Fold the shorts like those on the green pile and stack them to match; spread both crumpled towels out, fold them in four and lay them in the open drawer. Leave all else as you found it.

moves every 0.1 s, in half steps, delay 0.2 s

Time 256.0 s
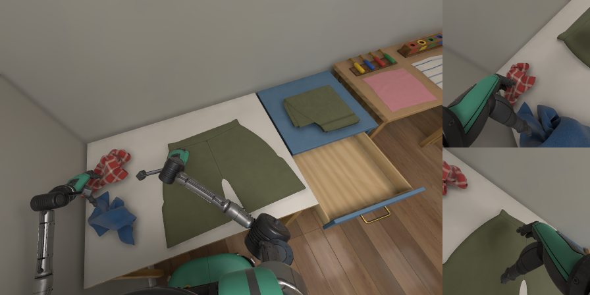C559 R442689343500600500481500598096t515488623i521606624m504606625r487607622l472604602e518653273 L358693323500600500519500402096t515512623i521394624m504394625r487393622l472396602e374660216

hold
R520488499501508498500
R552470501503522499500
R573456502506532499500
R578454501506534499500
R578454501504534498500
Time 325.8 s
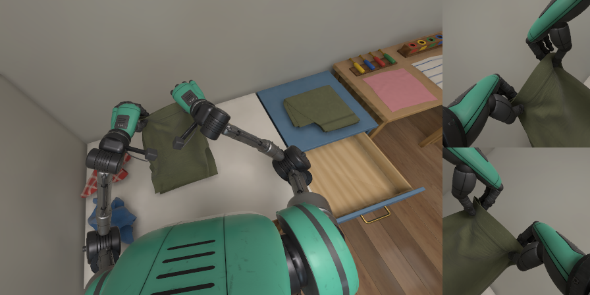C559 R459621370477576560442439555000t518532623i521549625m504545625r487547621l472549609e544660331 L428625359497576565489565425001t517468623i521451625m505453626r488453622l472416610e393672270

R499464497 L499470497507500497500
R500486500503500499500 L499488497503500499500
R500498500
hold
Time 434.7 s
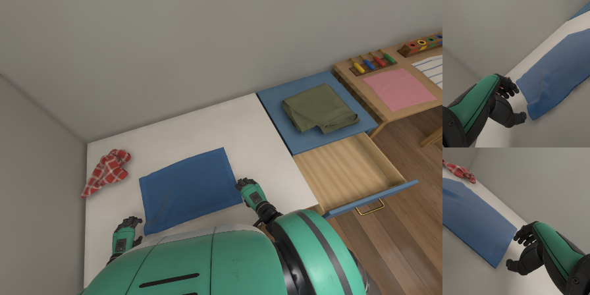C559 R505709323478590537454457578047t515516624i521578625m504578626r487578622l473580610e583668223 L402708287495591541512541410047t515484624i521422625m504422625r487422622l473420610e413656163

hold
hold
L502500501
hold
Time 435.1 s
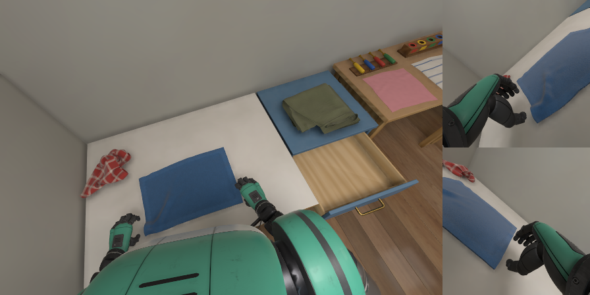C559 R505709323479591537455458579047t515516624i521578625m504578626r487578622l473580610e582668223 L402706288495593537514538408047t515484624i521422625m504422625r487422622l473420610e412658164

R498500506498500499500 L501500503500498500500
R485498533491504496500 L505506515499490502500
R472494561484508492500 L506512530499484502500
R467492576479510489500 L506516542500480500500
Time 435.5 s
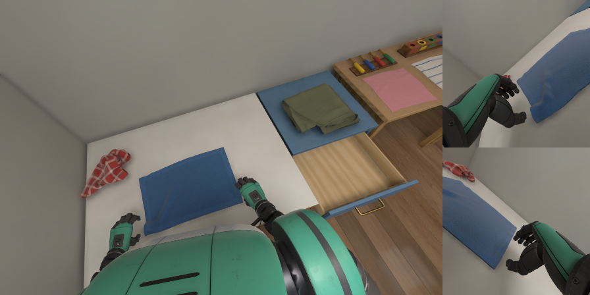C559 R504709323479591536455458579047t515516624i521578625m504578626r487578622l473580610e582669224 L402706288495593537514538408047t515484624i521422625m504422625r487422622l473420610e412658164

R465492575479510489500 L505518544500480500500
R465492575479508489500 L504518541500480500500
R466492571481508490500 L506518535498480499500
R470494564486508493500 L510516518491480496500e546534542
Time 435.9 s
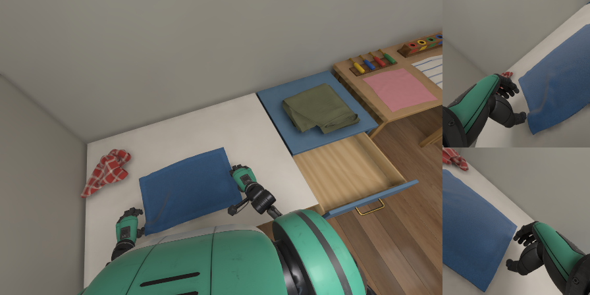C559 R498708337487596524458473587047t515516624i521578625m504578626r487578622l473580610e573684244 L403709296489593536526537411047t515484624i521422625m504422625r487422622l473420610e425673173

R474498557492506495500 L511516505484480492500e520524532
R475500556493506496500 L508514498481480490500e503520528
R477502554492506497500 L509516497481480490500e495520530
R477500554494506498500 L509516497482480488500e489518531
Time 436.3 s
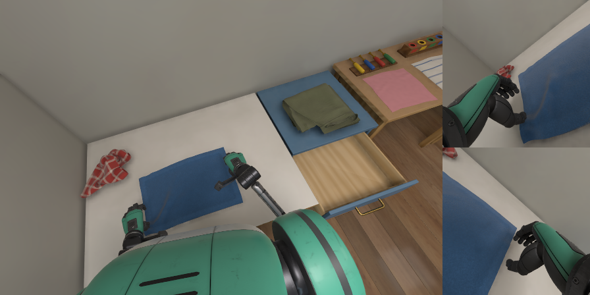C559 R492707351494599513462485591047t515516624i521578625m504578626r487578622l473580610e560691264 L405713300488595528540531414047t515484624i521422625m504422625r487422622l473420610e435681182

R477502554495506497500 L509516497482478488500e485518533
R475502556493506496500 L508516498481478490500e480518537
R477502554494506498500 L508516498481482490500e479516536
R478504548494504498500 L506516499487488491500e480510523
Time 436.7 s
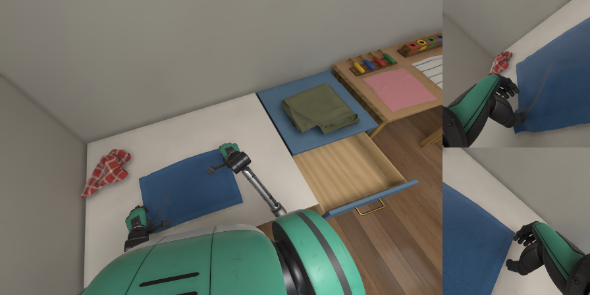C559 R488708362497600508466491594047t515516624i521578625m504578626r487578622l473580610e551691276 L407717299493599513555515418047t515484624i521422625m504422625r487422622l473420610e433685188

R479506543497500498500e487482549 L504516498493494496500e483502508
R481506543497500498500e498478554 L502516497497496498500e492500502
R485506545e491480547 L501516498497498498500e498502503
R483508544496500499500 L503518499497498498500e493502503
